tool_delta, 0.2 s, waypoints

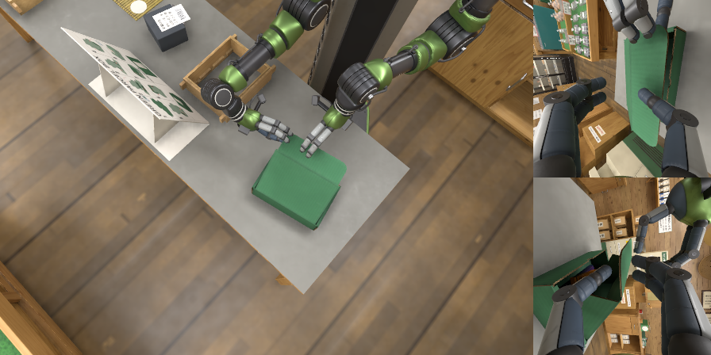R 100 986 416, 90 15 -41, 10 -98 -15, 28, tips 0 -23 145, 12 21 147, -12 21 147. L 169 938 365, -51 67 -54, 46 74 49, 44, tips 0 31 145, 12 -30 146, -12 -30 147. Base. Camera 1167, 5 96 28, 100 -5 0

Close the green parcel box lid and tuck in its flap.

R485498468505498499502t500499500i500501500m500501500 L500500500500500500501t500500500i500500500m500500500 B500500500
